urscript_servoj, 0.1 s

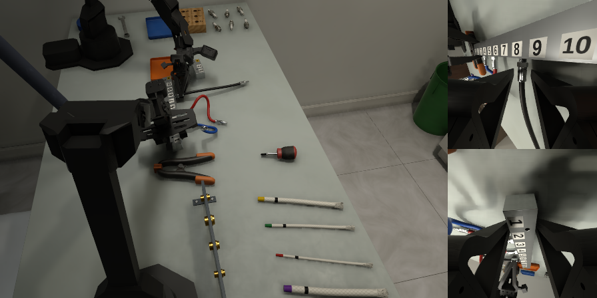R joints 73 16 115 -13 24 -1, 213 -41 21, 22 38 -90, -97 13 -18, 30. L joints 38 15 126 73 45 -38, 274 126 27, -20 -70 -68, 23 65 -73, 23. Camera 151 -651 672, 20 62 -76, 95 -32 0
servoj([1.2712, 0.2790, 2.0013, -0.2314, 0.4267, -0.0164]) # right
rq_move(140) # right
servoj([0.6686, 0.2702, 2.2030, 1.2782, 0.7809, -0.6673]) # left
rq_move(166) # left

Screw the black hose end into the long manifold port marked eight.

rq_move(156) # right
servoj([0.6866, 0.2683, 2.1901, 1.1889, 0.7535, -0.5353]) # left
